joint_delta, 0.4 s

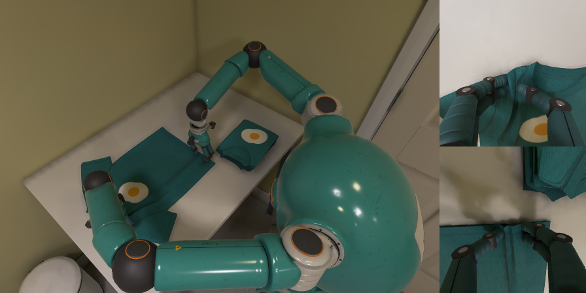R joints 120 65 -95 111 96 -73 -89, 481 -153 798, -1 0 -100, -93 35 0, 29, tips 0 -24 146, 12 22 146, -12 22 146. L joints 121 57 -99 75 -74 73 21, 618 204 796, 0 0 -100, 94 -35 0, 16, tips 0 16 142, 12 -16 144, -12 -18 145. Torso joints 360. Base. Camera 184 489 1646, 21 -63 -75, -95 -33 1

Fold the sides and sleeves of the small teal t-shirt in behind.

R499499499500498501501501t500503499i500499500m500499500 L500499500499500499500505t500503502i500498502m500499501
